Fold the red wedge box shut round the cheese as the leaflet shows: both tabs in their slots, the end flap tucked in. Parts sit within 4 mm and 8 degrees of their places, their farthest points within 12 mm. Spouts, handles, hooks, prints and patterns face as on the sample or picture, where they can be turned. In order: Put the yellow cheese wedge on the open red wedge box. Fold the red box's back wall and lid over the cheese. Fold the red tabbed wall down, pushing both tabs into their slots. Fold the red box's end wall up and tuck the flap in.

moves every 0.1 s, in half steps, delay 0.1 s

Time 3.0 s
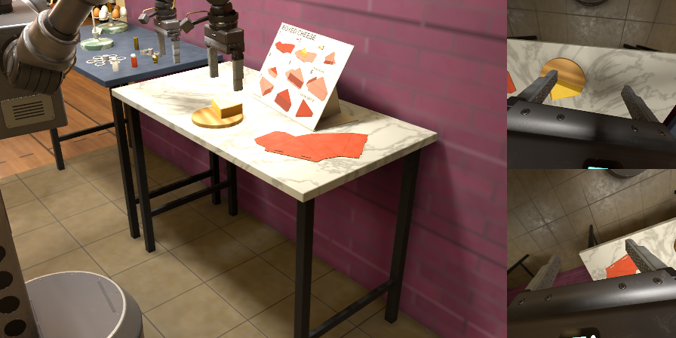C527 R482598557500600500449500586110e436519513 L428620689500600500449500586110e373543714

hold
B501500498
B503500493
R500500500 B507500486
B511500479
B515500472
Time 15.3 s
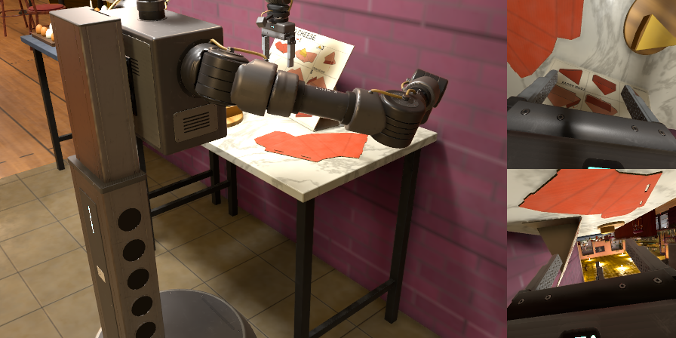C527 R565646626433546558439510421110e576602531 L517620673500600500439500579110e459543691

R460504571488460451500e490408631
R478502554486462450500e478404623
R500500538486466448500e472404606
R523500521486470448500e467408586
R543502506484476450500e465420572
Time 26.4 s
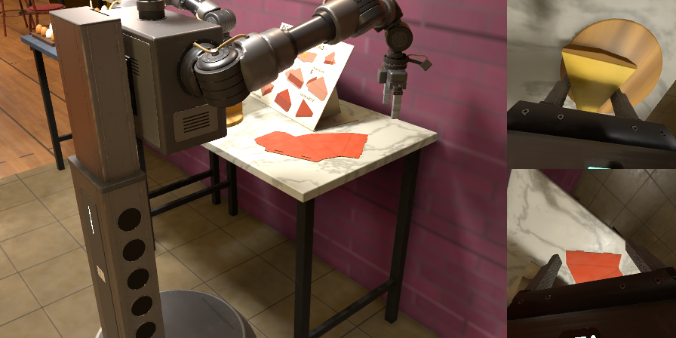C527 R598642622500600500498500400110e560560573 L472662691500600500424500435064e425564717

L537478454500442500500
L548490444500428500500e565492478
L551498438500420500500e578496470
L553500437500418500500
L553498435500418500500
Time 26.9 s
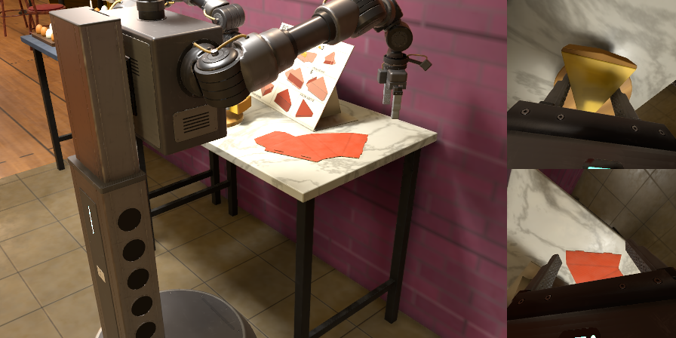C527 R598643622500600500498500400110e560560573 L481660680500600500465500406064e440563712

L551498438500418500500
L551498438500420500500
L551500438500418498500
L553500437500418498500e566502456
L551500438500418500500e566506454
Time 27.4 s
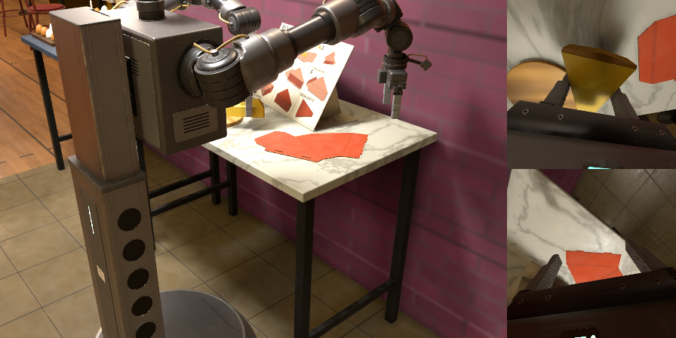C527 R598643622500600500498500400110e560560573 L494660664500600500533500406064e457565703

L551498438500418500500e563508452
L551498436500418500500e561512450
L551498438502418500500
L551498438500418500500e557498439
L551500438500418500500e553490437
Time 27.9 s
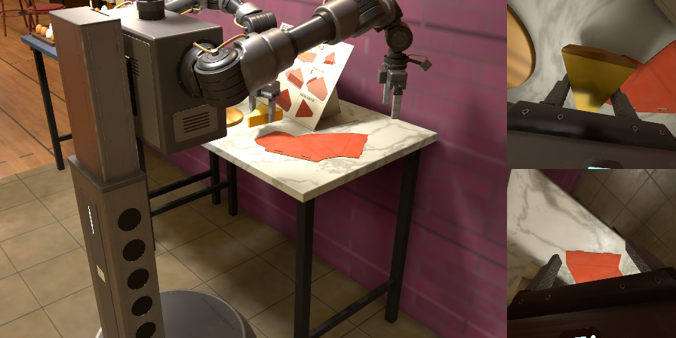C527 R598643622500600500498500400110e560560573 L506660649499600500586501448064e472566690

L553498437500420498500
L551498438500420498500
L551498438500418500500e547506434
L551500438500416500500e544498431
L553500439502418500500e542502429
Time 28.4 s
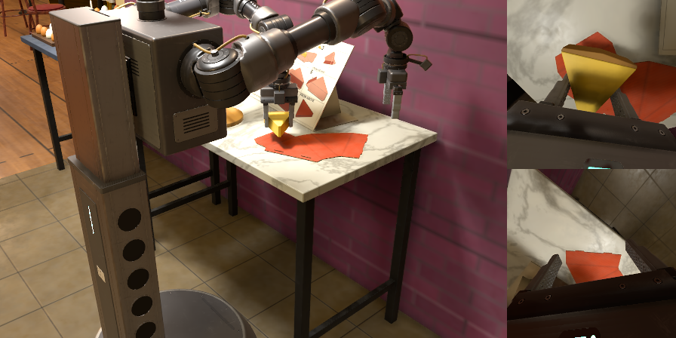C527 R598643622500600500498500400110e560560573 L519660634499600500599501514064e484566674

L549500440500418498500e537518438
L542504447500424500500e531514441
L529512465500450500500e521504454
L515518481e512502472
L505512493500496498500e504502489
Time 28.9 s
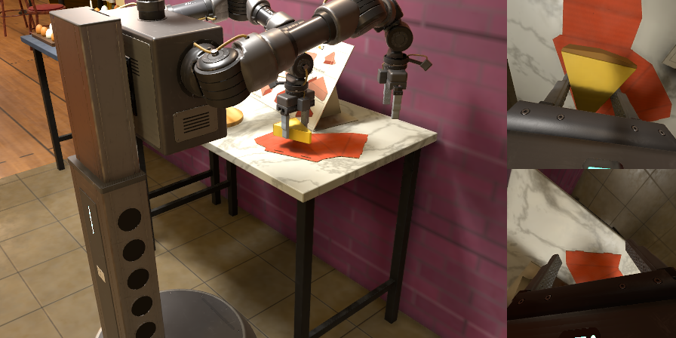C527 R598643622500600500498500400110e560560573 L529662622499600500576500565064e490569661

hold
hold
hold
hold
L500506500
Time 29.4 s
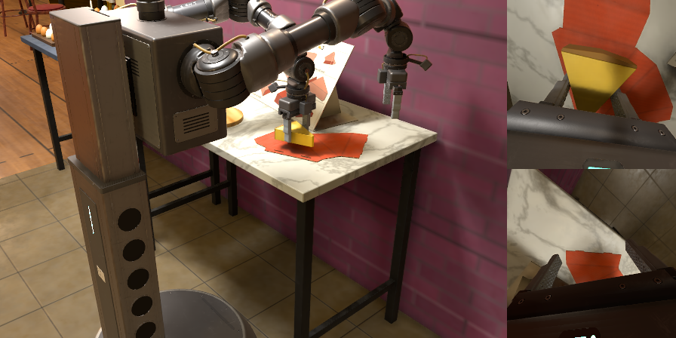C527 R598643622500600500498500400110e560560573 L530663621500600500576500566064e490569661

L500514500
L500522500
L500526500
L500524500
L500520500
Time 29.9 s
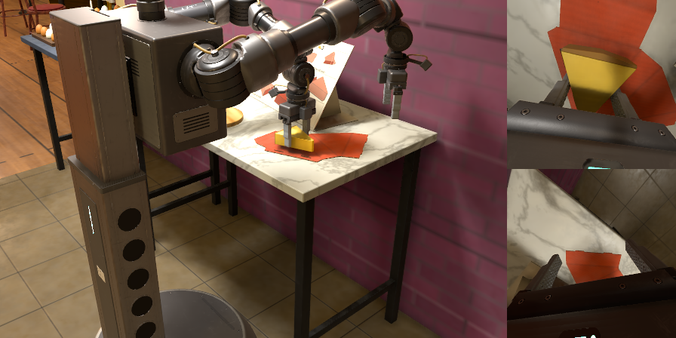C527 R598643622500600500498500400110e560560573 L530668621500600500576500566064e491573661

L498514498
L498510498
hold
L500502500500500502500
hold
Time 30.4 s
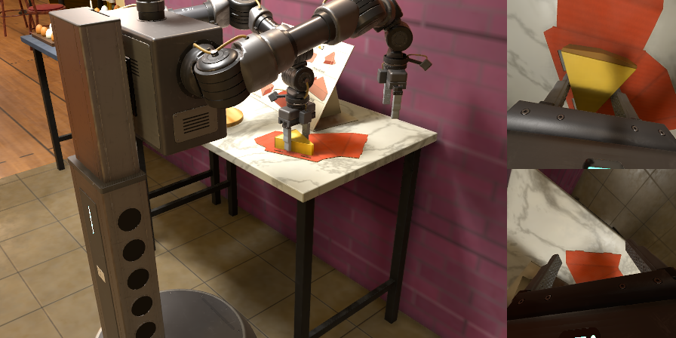C527 R598642622500600500498500400110e560560573 L530670621500600500576500566064e491574661

hold
L500502500500500500518
L500500500
hold
L500494500
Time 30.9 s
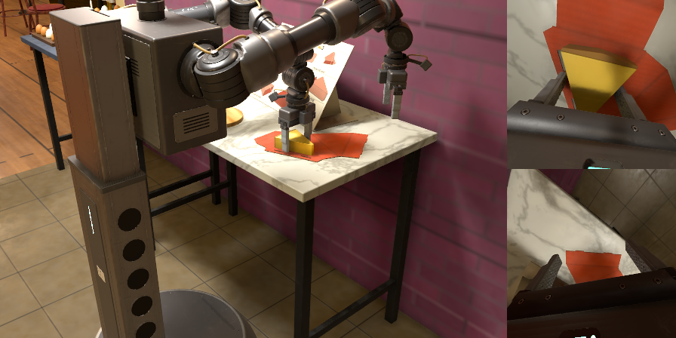C527 R598643622500600500498500400110e560560573 L530670621500600500575500566082e491574661

L500474500
L500452500
L500438500
L498440500
L498460500
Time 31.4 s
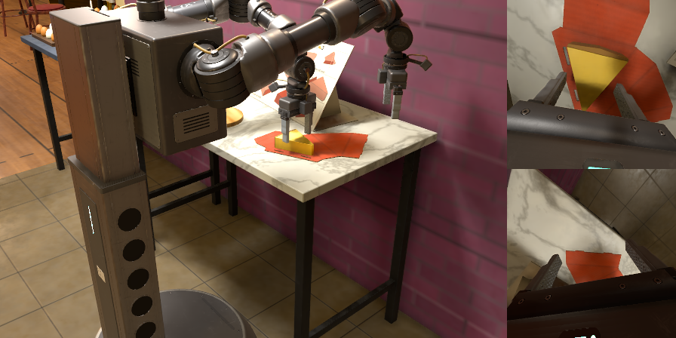C527 R598643622500600500498500400110e560560573 L530660621500600500576500566082e490567661

hold
hold
L502500500
hold
hold
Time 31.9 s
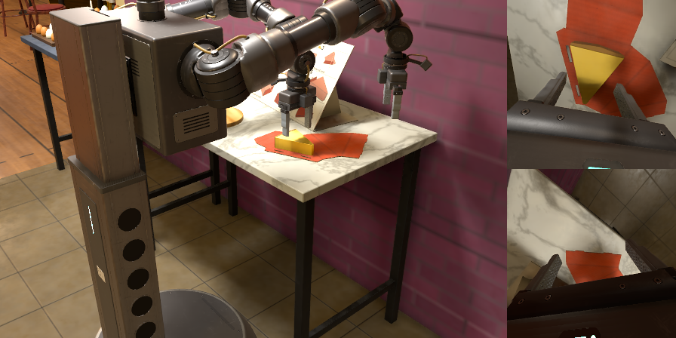C527 R598643622500600500498500400110e560560573 L530657621500600500576500566082e490566661

R495518505500500500466 L490502514493506495497
R490542512 L482506527486514490500e468502570
R481572523 L471510547475524484500e441510616
R477590532500498500500 L462510558466532479500
R476598530 L455510565462534475500
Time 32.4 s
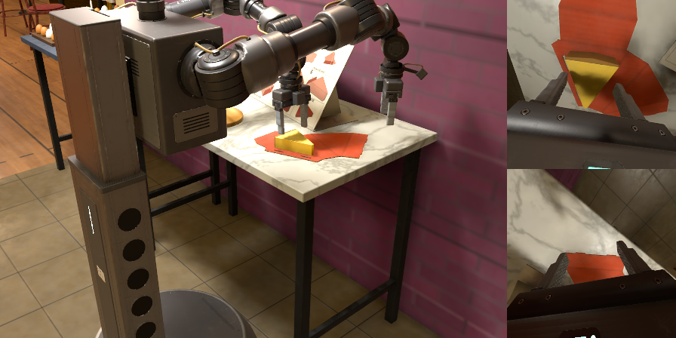C527 R595657626500600500499500400076e560568576 L524659630510598482586501551079e480568680

R478594528 L455512562460534478500
R485576519e497564519 L465520546469526484500
R493562507 L476530528478518491500
R498540500 L491542507489510496500
R502520500 L499546496e501530504
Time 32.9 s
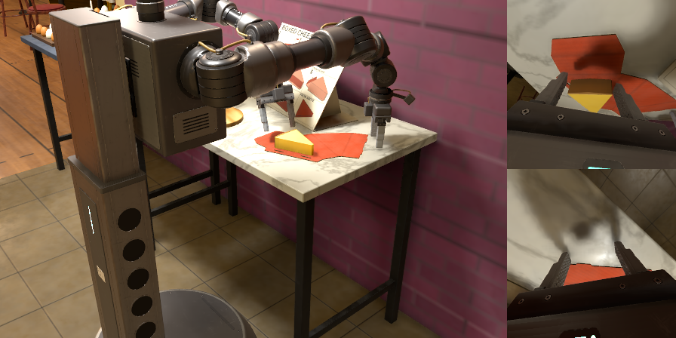C527 R592672629500600500499500400076e559582580 L518665638515591461593500536079e462580702

R500508500 L501542494
L501532496
L502524500
L502516500
hold
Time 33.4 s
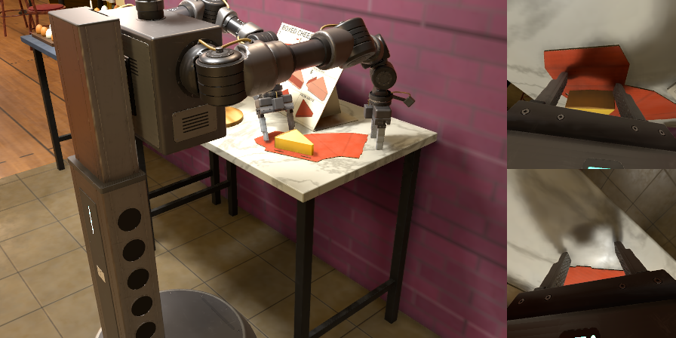C527 R592672630500600500499500400076e559582581 L518671637515591461593500536079e463583701

hold
R486504504
R477502508
R477500508
hold
R494490503504498501500
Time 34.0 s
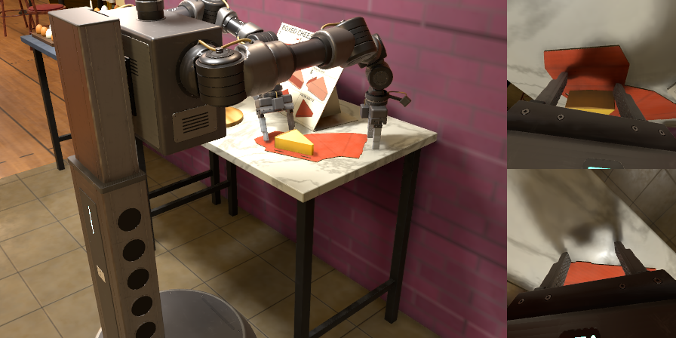C527 R589672630501600500498500400076e559581580 L518671637515591461593500536079e463583701

R492480503510498502500
R490470503519500503500
R488472502523502505500
R484478502529508504500
R480488503533514505500 L502516500
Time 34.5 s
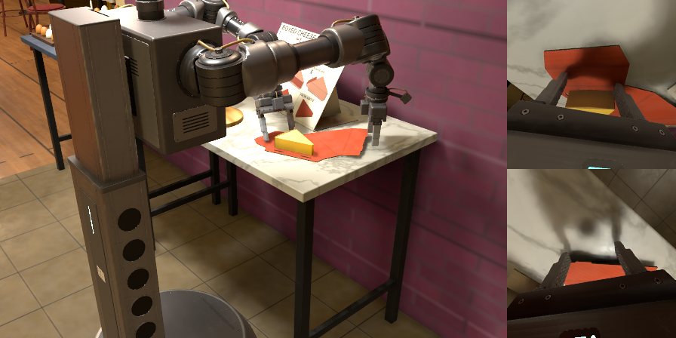C527 R588667630501599515494515401076e568577565 L518671637515591461593500536079e463583701

R479500505535520507500
R479506505531524507500
R479508505521526505500
R481504505509526503500
R486502502501524504500
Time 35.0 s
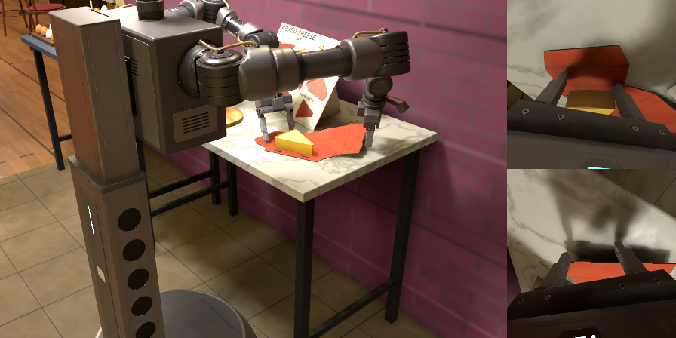C527 R585667630507594535471535411076e574582549 L518671637515591461593500536079e463583701

R494500499499522504500
R494488499499516506500
R490474498499510508500
R484464498500506510500
R481464497500506510500
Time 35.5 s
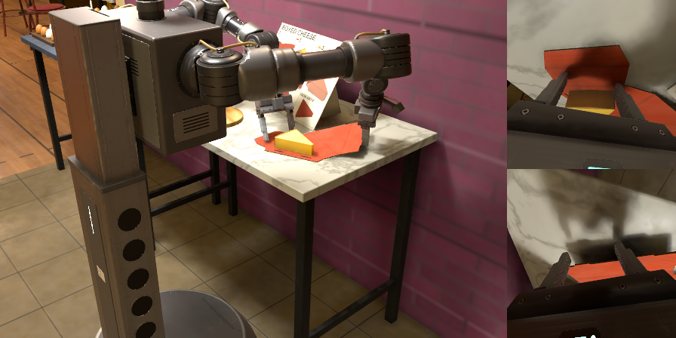C527 R585662629508594533460533415076e574580548 L518671637515591461593500536079e463583701

R479462497
R475458496498506500500
R469458495497506496500
R465462495495506493500
R465472499492502485500
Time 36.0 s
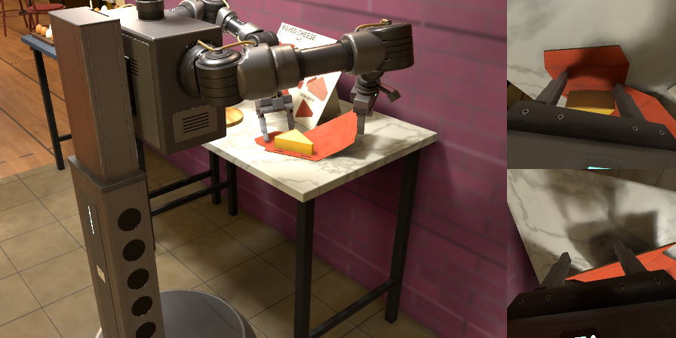C527 R580653628509594532457533416076e574573547 L518671637515591461593500536079e463583701

R466478503490500475500e482460541
R464484503488498474500
R466484501488498477500
R465484497490500485500
R469484495491500491500e481466531
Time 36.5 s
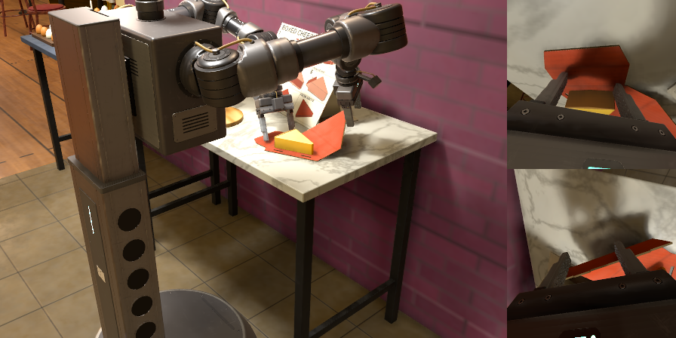C527 R572648628526593525464533413076e570565557 L518671637515591460593500536079e463583701

R479488495e485472521
Re491482509
hold
hold
R487496494493506509500e493482505
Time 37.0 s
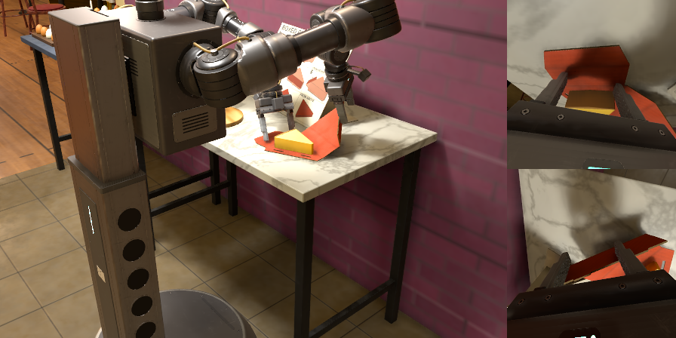C527 R568646627529593522465531412076e568562559 L518671637515591461593500536079e463583701

R474488486487512518500e484464513
R465486481480518527500e477452520
R464490477477520534503e479466521
R464498477473520536500e480478525
R464504477471520537500e479486532
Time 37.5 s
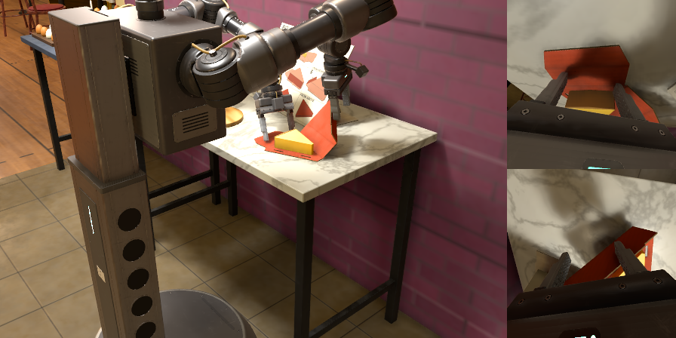C527 R561643623513599506451512414079e563554563 L518671637515591460593500536079e463583701

R464508479471518535500e479496536
R464512479473518533507e485510535
R466518477473516533500e485512533
R468518475474514530504e486514530
R470516474478512526500e491518524
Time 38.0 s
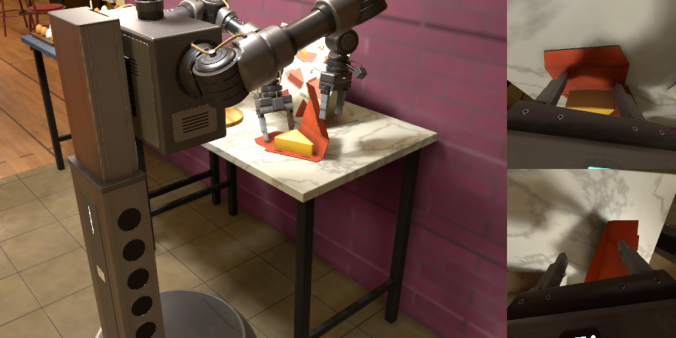C527 R552646617484597483441477423089e559555572 L518671637515591461593500536079e463583701

R468516475481512521500e500522512
R470514478486510514500
R473512482491508509500
R474512488495508505500
R476516491
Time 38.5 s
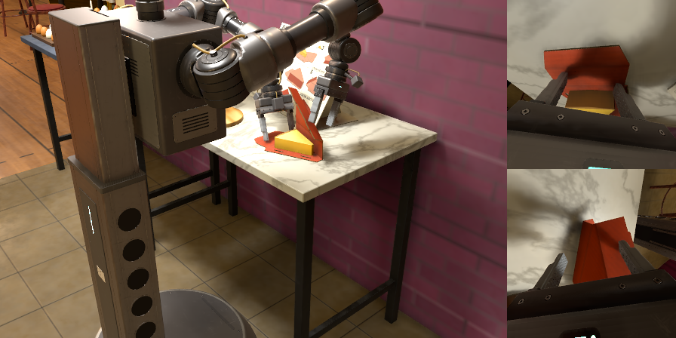C527 R544649612469591473439459432090e560559573 L518671637515591460593500536079e463583701

R475522494500504498500
R477526497502502498495
R480530499503502495500
R484534498507502493490
R490534498509502491500
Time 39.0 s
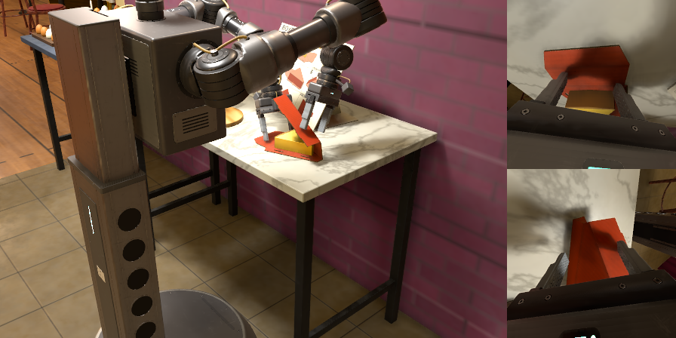C527 R539654610470592475437461433079e562563571 L518671637515591461593500536079e463583701

R494532499512504488491
R498528500514504486500
R502524500518504485495
R504520501518504483500
R504520501515506481495
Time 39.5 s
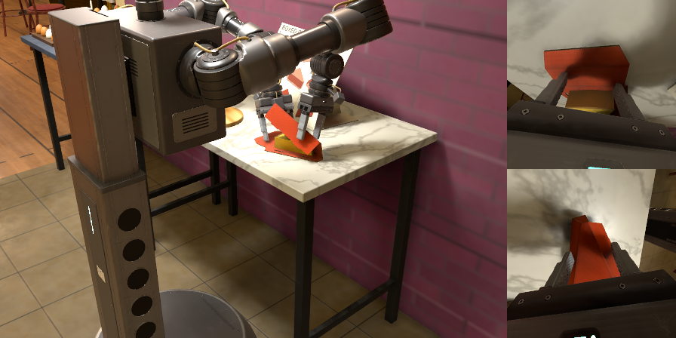C527 R537659610479597486431475432064e566565565 L518671637515591461593500536079e463583701

R505516505513506482500
R505514503513506480497
R507510505513506480500
R507508505513504480500
R507506505508504487500
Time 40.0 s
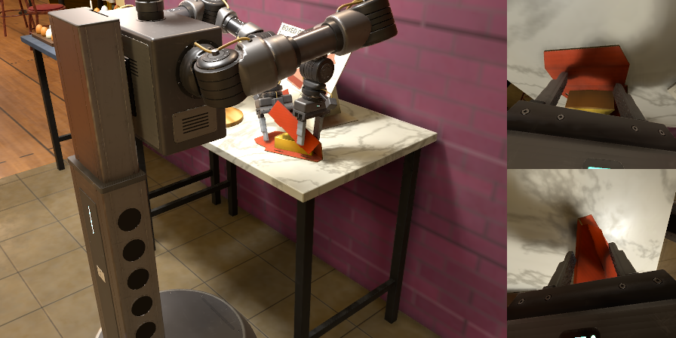C527 R538662610497600499425497434057e567565564 L518671637515591461593500536079e463583701

R505504503
R502502502500500498500
R502502502
hold
hold
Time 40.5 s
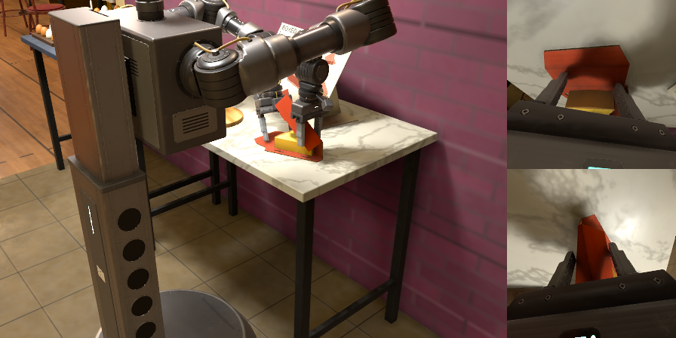C527 R538662611500600500425500434058e566565564 L518671637515591461593500536079e463583701

hold
R502502502498500500509
R504502501498500502514e498496502
R507496503497500505500e498490500
R509486505495500505509
R509472507493500507500
R507458507489500510500
